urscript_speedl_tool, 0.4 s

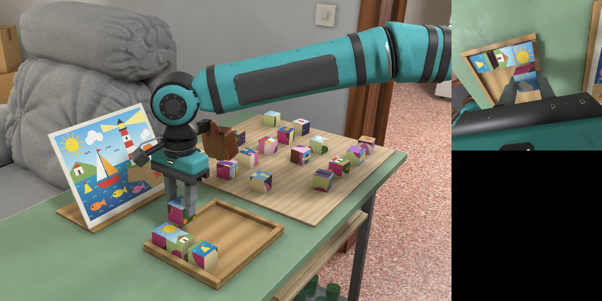R -84 493 805, 0 100 0, -79 1 61, 39. Camera 577, 0 42 91, 100 -1 0

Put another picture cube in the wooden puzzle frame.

speedl(in_tool([0.002, 0.002, 0.076, 0.00, 0.00, 0.00]), a=5)
rq_move(178)
